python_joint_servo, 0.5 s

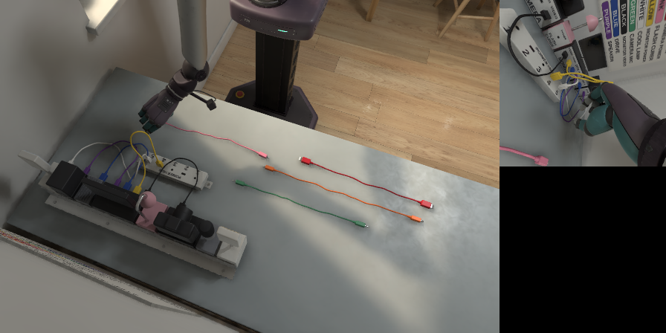R joints 20 51 6 115 23 -48 -52, 560 -193 880, 19 -57 -80, 97 -1 23, 7, tips 15 31 124, 15 63 126, 6 43 74, -10 40 66, -21 39 59. Torso joints 732. Base. Camera 969 316 1797, -39 -17 -90, -37 93 -1
arm.servo_j([0.342, 0.896, 0.113, 2.002, 0.397, -0.846, -0.899])
arm.gripper.move(0.007)
arm.move_thumb(0.015, 0.031, 0.124)
arm.move_index(0.015, 0.063, 0.126)
arm.move_middle(0.006, 0.043, 0.074)
arm.move_ring(-0.010, 0.040, 0.066)
arm.move_little(-0.021, 0.039, 0.059)
torso.move(0.732)
base.move(0.000, 0.000, 0.000)

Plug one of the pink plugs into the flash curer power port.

arm.servo_j([0.236, 0.913, 0.193, 1.746, 1.501, -1.005, -1.043])
arm.move_thumb(0.015, 0.030, 0.125)
arm.move_index(0.015, 0.063, 0.125)
arm.move_middle(0.006, 0.044, 0.074)
arm.move_ring(-0.010, 0.041, 0.065)
